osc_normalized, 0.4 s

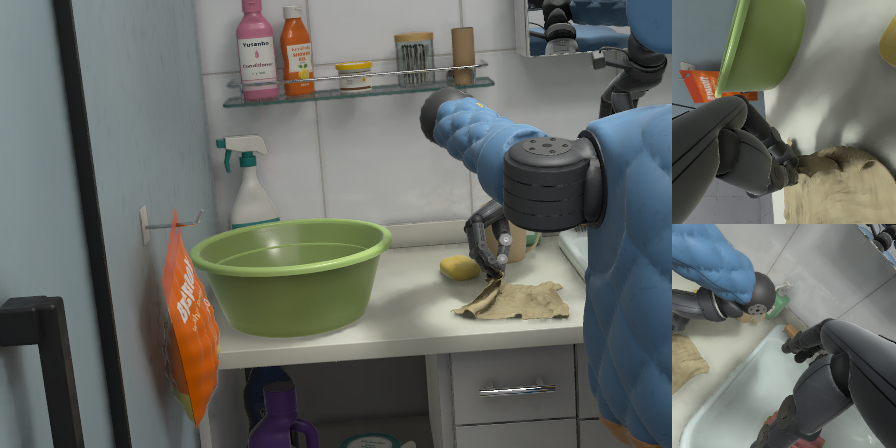R 463 9 255, 0 0 -100, 100 0 0, 96, tips 17 -13 122, 29 106 124, 6 107 125, -18 107 121. L 518 218 57, -47 4 -88, 7 -99 -8, 0, tips 15 -36 124, 24 -50 125, 6 -49 126, -13 -48 121. Camera -1225 650 567, 97 -10 -22, -12 -99 -8

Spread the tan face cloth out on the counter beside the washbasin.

[-0.001, -0.002, 0.000, 0.000, 0.000, 0.000, -1.00, 0.000, 0.000, 0.000, 0.000, 0.000, 0.000, 0.000, 0.000, 0.000, 0.000, 0.000, 0.000, 0.040, -0.114, -0.003, 0.001, 0.002, 0.019, 1.00, 0.000, 0.000, 0.000, 0.000, 0.000, 0.000, 0.000, 0.000, 0.000, 0.000, 0.000, 0.000]
